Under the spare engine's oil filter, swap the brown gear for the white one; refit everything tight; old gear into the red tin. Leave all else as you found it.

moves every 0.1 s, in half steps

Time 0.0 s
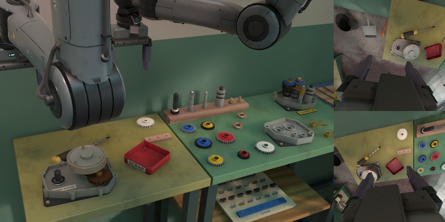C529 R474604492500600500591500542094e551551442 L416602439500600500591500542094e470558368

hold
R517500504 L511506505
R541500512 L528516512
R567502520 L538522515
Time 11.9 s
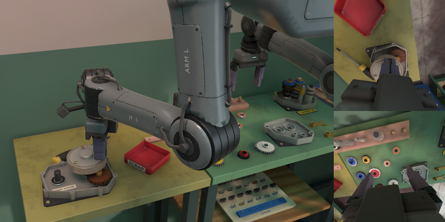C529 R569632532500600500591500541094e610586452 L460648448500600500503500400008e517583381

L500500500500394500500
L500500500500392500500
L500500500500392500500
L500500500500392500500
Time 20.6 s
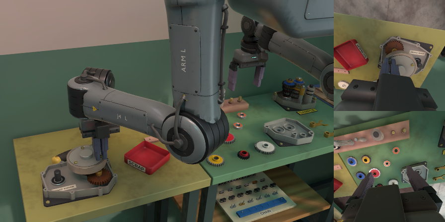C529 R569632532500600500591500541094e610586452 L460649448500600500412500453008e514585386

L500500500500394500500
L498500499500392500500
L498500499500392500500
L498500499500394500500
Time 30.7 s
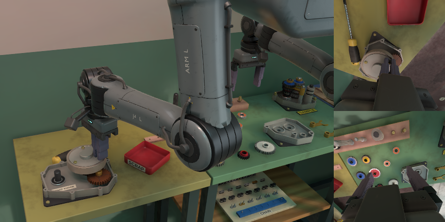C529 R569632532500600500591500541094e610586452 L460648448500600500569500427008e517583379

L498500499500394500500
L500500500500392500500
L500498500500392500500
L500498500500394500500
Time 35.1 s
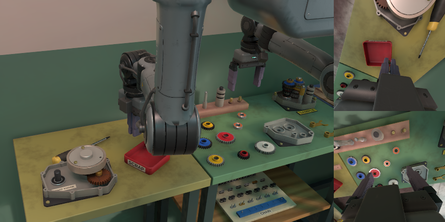C529 R569632532500600500591500541094e610586452 L482647477500600500436500577008e503586389

L532510545500600500500
L532512545500598500500
L533512543501598498500
L533512543501600498500
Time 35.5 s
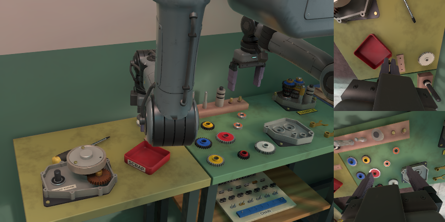C529 R569632532500600500591500541094e610586452 L488649485500600500497500600008e503586397

L533512543500600500500
L532512545500600500500
L532514545501600498500
L532516542501594498500
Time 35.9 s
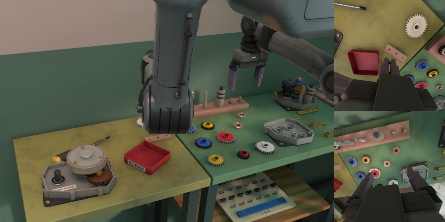C529 R569632532500600500591500541094e610586452 L496653496500600500574500568008e501585406

L526518536500584500500
L514512522500550500500
L505504506500516500500
hold
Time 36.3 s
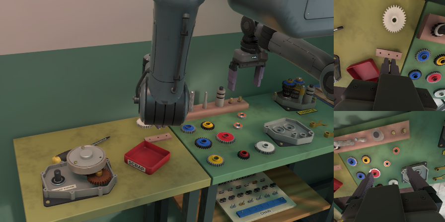C529 R569632532500600500591500541094e610586452 L499655500500600500591500541008e499584412

hold
hold
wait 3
L496522502e487498508
L493540503e481496513
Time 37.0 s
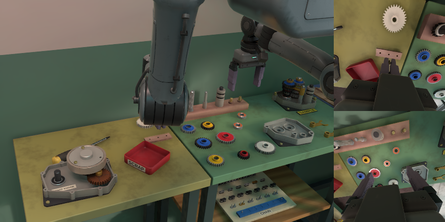C529 R569632532500600500591500541094e610586452 L499655500500600500591500542008e498584412

L493534503e488496511
L499520502e495498507
L500514500e497498505
L499510502e498498503
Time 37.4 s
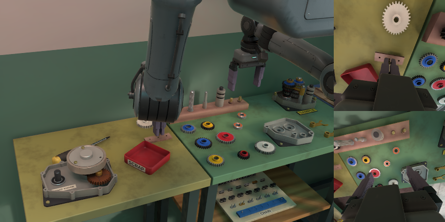C529 R569632532500600500591500541094e610586452 L498663500500600500591500542008e496584414

L499510502e498500503
L500510500e498500503
Le497500500
hold
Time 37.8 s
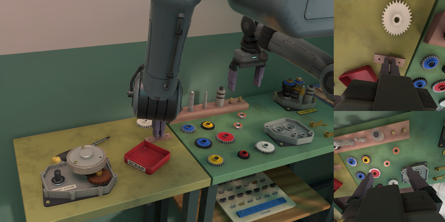C529 R569632532500600500591500541094e610586452 L498664500500600500591500542008e495583415

hold
L500504500
L500508500500500500510
L500506500500500500506
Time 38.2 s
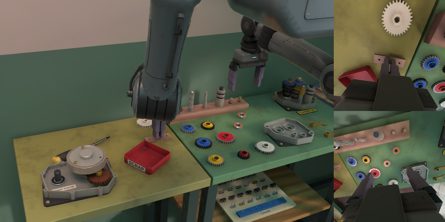C529 R569632532500600500591500541094e610586452 L498665501500600500591500542008e495583415

hold
hold
hold
hold
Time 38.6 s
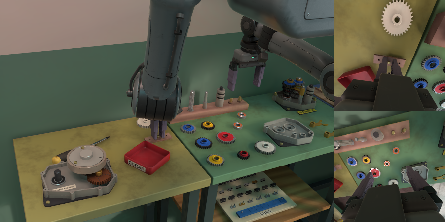C529 R569632532500600500591500541094e610586452 L498665501500600500591500542014e495583415

hold
hold
hold
hold
hold
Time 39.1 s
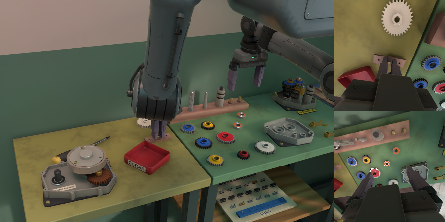C529 R569632532500600500591500541094e610586452 L498665500500600500591500542014e495583415

L500486500
L500472500
L500468500
L497468498500504500500
